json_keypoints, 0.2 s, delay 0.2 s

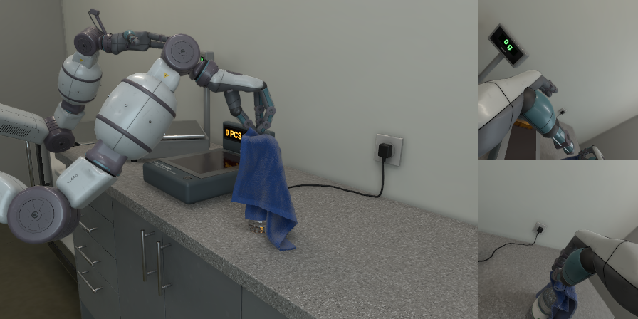R 972 -312 251, 34 -5 -94, 93 -16 34, 0, tips 23 47 154, 30 65 156, 6 61 152. L 777 162 448, 47 -88 -11, -88 -47 0, 119, tips 21 13 152, 30 -130 154, 6 -130 154. Camera 644 -1240 446, 28 92 -27, 96 -29 2
{"right": {"points": [931.6, -305.3, 364.2, 962.8, -310.3, 248.0, 981.4, -313.4, 254.8], "thumb": [22.5, 47.1, 153.6], "index": [30.2, 64.5, 155.5], "middle": [5.6, 61.3, 151.6]}, "left": {"points": [720.9, 267.3, 460.7, 716.2, 129.3, 447.9, 838.6, 195.1, 448.2], "thumb": [21.4, 13.5, 151.9], "index": [29.9, -129.5, 153.6], "middle": [5.8, -130.1, 154.5]}}

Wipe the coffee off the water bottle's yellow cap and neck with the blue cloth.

{"right": {"points": [931.6, -300.9, 340.2, 962.7, -305.8, 223.9, 981.2, -308.9, 230.8], "thumb": [26.1, 81.3, 138.1], "index": [28.3, 38.9, 143.4], "middle": [6.1, 56.6, 148.8]}, "left": {"points": [720.8, 267.5, 460.7, 716.2, 129.5, 447.9, 838.6, 195.3, 448.2]}}
